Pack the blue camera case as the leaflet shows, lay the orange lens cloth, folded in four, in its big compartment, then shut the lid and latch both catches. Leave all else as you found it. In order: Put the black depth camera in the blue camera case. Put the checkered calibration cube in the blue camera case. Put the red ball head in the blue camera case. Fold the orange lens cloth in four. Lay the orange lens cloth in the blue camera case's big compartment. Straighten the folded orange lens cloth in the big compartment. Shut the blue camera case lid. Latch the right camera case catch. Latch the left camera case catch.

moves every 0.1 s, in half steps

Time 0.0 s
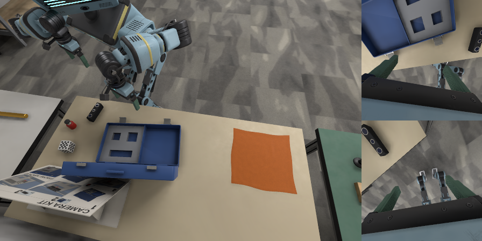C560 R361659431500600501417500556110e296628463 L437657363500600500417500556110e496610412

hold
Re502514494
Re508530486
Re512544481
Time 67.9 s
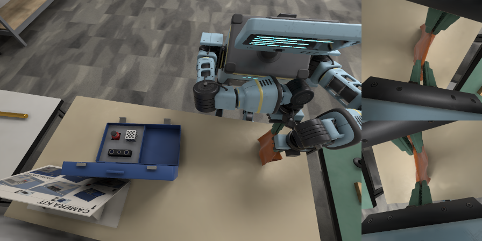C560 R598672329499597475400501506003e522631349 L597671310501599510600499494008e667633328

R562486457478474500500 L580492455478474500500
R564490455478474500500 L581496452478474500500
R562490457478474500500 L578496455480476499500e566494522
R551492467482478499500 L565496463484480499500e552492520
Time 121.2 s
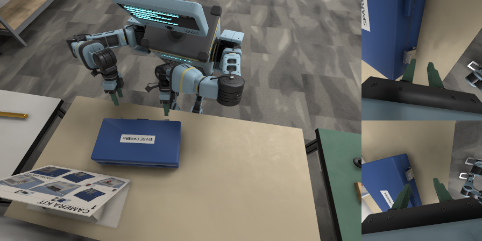C560 R418675378499596474505526596055e366644443 L478691368497587451505549587029e544629355

L500438523527500498500
L501434519529500498512e523476504
L501444515525500499500
L500460511517500500500
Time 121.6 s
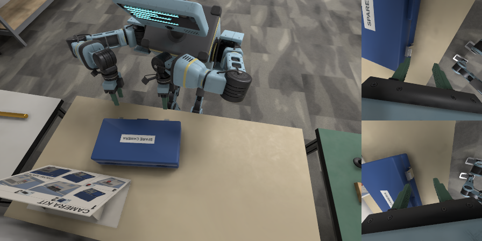C560 R418675378499596474505526596055e366644443 L478676373498595470505530595054e548625356

L500480504508500499500
hold
L500500500
hold
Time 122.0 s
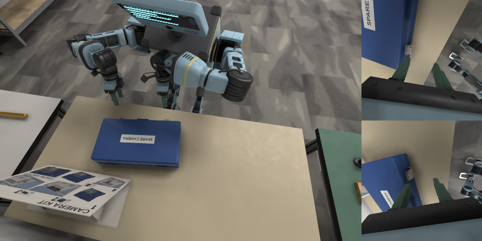C560 R418675378499596474505526596055e366644443 L478674374498597474505526596054e549624356

hold
hold
hold
hold
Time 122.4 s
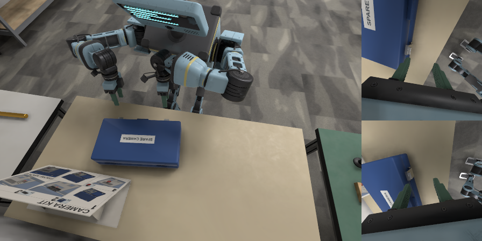C560 R418675378499596474505526596055e366644443 L478674374498596474505526596054e549624356

hold
hold
hold
hold
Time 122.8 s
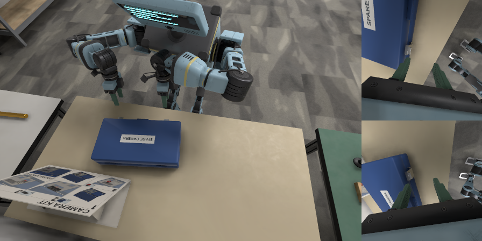C560 R418675378499596474505526596055e366644443 L478674374498596474505526596054e549624356

done
